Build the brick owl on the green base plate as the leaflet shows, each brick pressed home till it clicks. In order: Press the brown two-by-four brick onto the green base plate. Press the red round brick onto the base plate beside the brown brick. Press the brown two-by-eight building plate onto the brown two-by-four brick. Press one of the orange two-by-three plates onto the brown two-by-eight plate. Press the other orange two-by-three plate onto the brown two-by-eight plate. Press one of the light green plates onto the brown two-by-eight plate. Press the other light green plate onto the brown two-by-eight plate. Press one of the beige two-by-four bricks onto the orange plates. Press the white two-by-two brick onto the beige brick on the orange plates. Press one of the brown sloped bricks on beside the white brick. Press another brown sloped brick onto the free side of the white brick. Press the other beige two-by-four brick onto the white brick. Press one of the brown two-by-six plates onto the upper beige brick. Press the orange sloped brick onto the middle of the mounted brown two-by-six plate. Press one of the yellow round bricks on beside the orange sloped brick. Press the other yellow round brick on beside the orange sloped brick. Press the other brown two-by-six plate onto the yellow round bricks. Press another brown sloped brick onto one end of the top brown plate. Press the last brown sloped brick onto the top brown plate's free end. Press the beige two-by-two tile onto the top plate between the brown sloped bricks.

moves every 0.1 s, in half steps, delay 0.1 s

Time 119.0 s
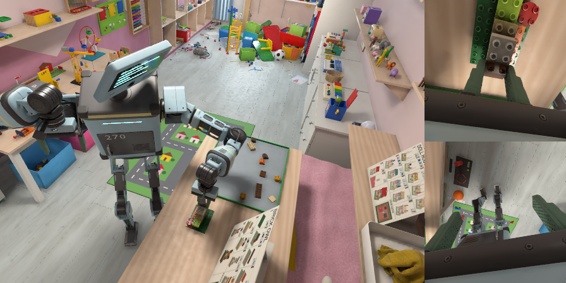C540 R382665419500600500402500480110e316646433 L510752430500600498406500533031e545707500

L500514500
L500514500
hold
hold
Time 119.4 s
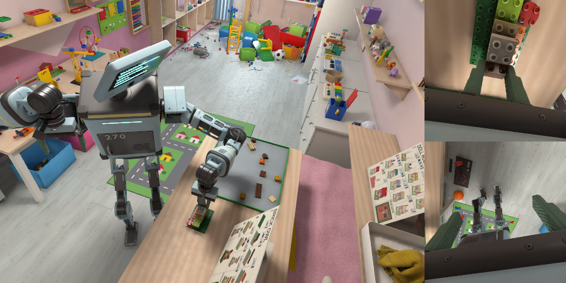C540 R382665419500600500402500480110e316646433 L510753430500600498406500533031e544707500

hold
L500506500
L500502500501500502513
L500500500
L500500500500500500500
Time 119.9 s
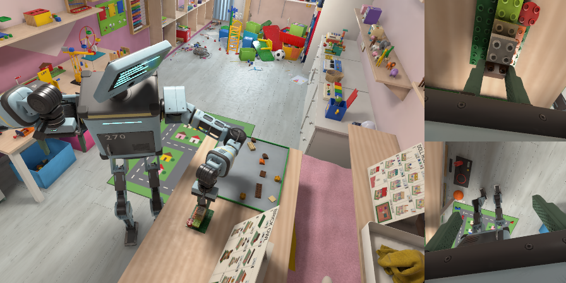C540 R382665419500600500402500480110e316646433 L510753430499600498406500533039e545708500

hold
L500494500
L500476500
L501458502
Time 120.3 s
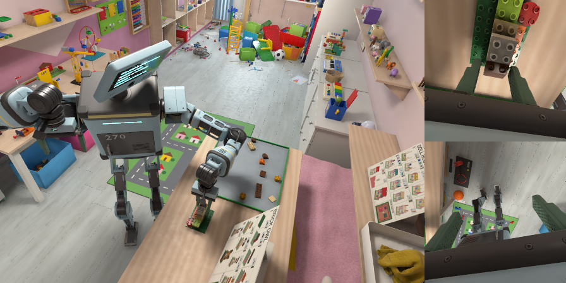C540 R382665419500600500402500480110e316646433 L510752430500600498406500533044e545707500

L509448507502500499500
L520448514
L543462533
L563480551
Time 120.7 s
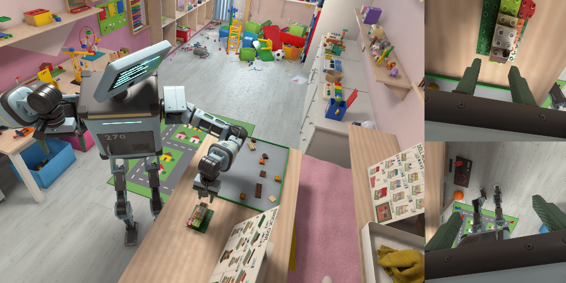C540 R382665419500600500402500480110e316646433 L513741432500600499406500533044e546704500

L577496564
L582506568503500501500
L581510566
L582512565
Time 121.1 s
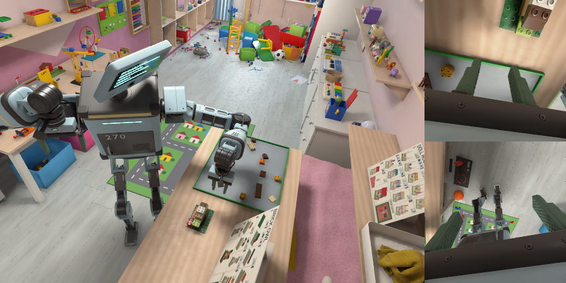C540 R382665419500600500402500480110e316646433 L530741446500600500406500533044e551696517

L583510567
L582510568
L582510568500498500500
L583512567
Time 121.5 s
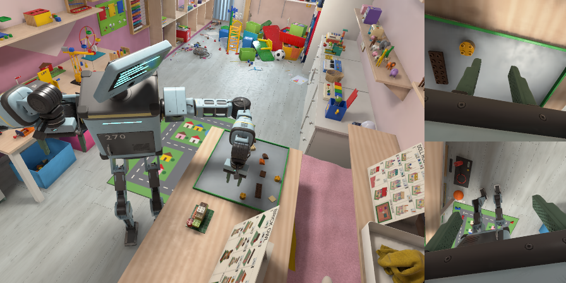C540 R382665419500600500402500480110e316646433 L547743460500600500406500533044e551684535

L582512565e486464552
L582512568e486470543
L581510566
L582512568
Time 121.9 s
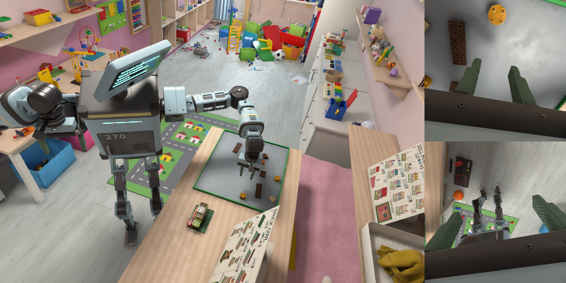C540 R382665419500600500402500480110e316646433 L565746475500600500406500533044e548675547

L583508567
L582512565
L580518565
L571522558
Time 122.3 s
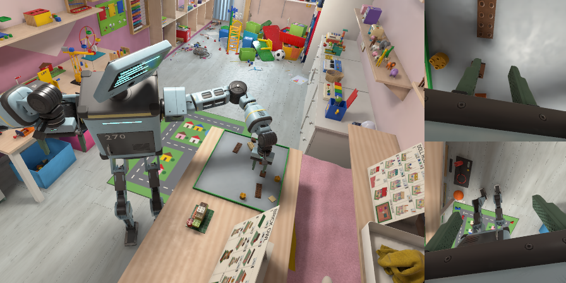C540 R382665419500600500402500480110e316646433 L583748489499600499406500533044e546670552

L550528542
L527530522
L509518507
L503506501
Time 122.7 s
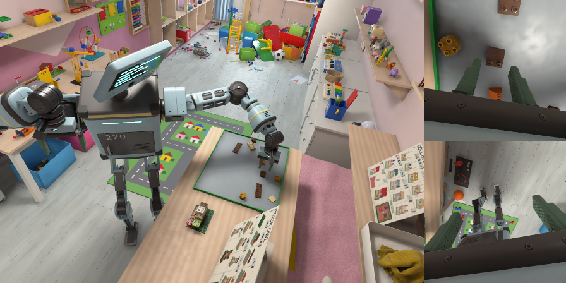C540 R382665419500600500402500480110e316646433 L593754496499600500406500533044e546671552

hold
hold
L498516501500498500500
L497534502
L497544499
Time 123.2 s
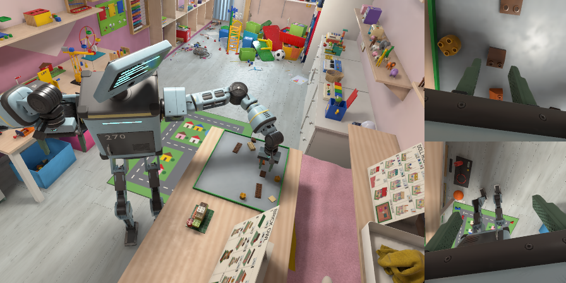C540 R382665419500600500402500480110e316646433 L593755496500600500405500532044e547672551

L500542500
L500534500
L500526500
L500516500
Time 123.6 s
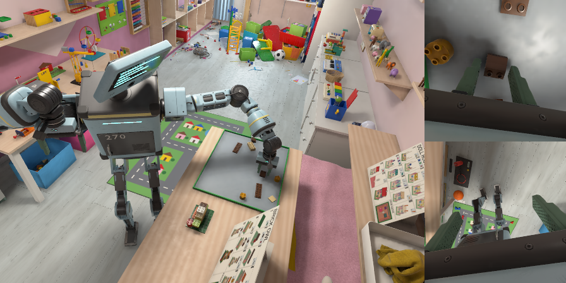C540 R382665419500600500402500480110e316646433 L592764496500600500405500532044e548674549

L500508500
hold
hold
L500500500502500499460
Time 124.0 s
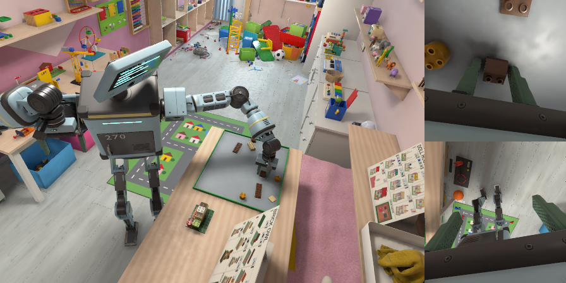C540 R382665419500600500402500480110e316646433 L592766496500600500405500532044e548675548

L500500500502500499460
L500500500500500500464
hold
hold
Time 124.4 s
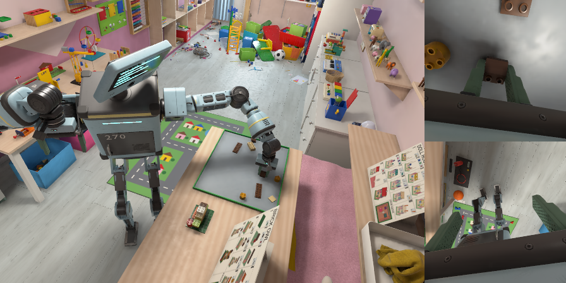C540 R382665419500600500402500480110e316646433 L592766496500600500405500532031e548675548

hold
L500478500
L499454498
L490438492
L479440480
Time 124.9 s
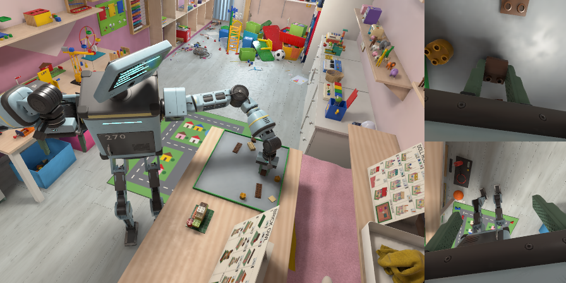C540 R382665419500600500402500480110e316646433 L592762496500600500405500532031e547673549

L458450460
L438462441e502504499
L427472431
L424480426
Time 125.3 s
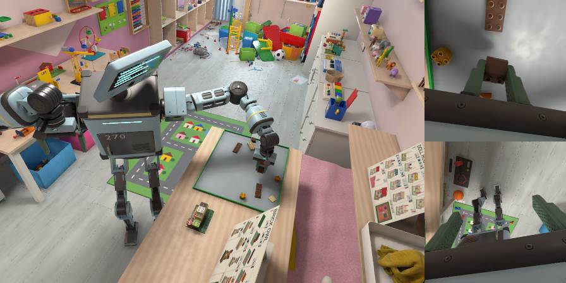C540 R382665419500600500402500480110e316646433 L584751488500600500405500532031e546671551

L422484425
L422484425
L423484427
L423484427
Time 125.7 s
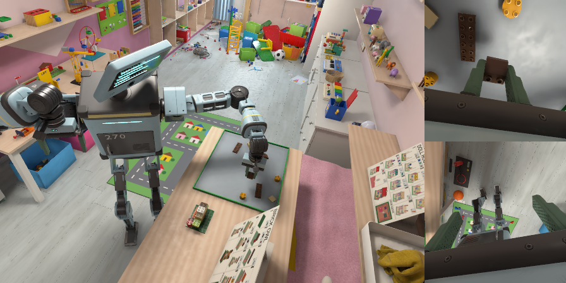C540 R382665419500600500402500480110e316646433 L567746473500600500405500532031e549675546

L423484427500502500500
L423484427
L422484425
L423486424
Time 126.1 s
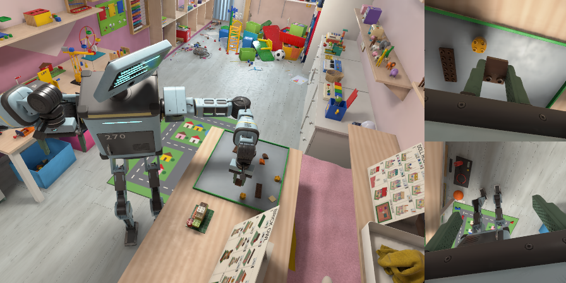C540 R382665419500600500402500480110e316646433 L550743457500600500405500533031e551685534

L423490424
L423492427e490542411
L420494426
L422496425498502501500
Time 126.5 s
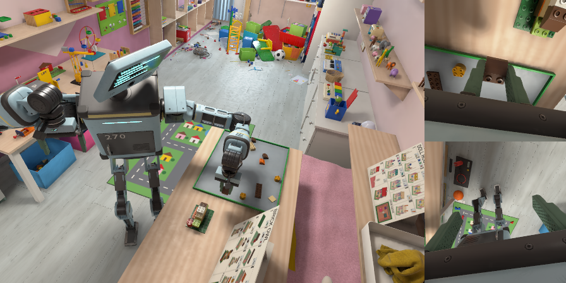C540 R382665419500600500402500480110e316646433 L533740441500600501405500532031e550696515

L422500425
L423500427
L426506430
L432512435e465500425
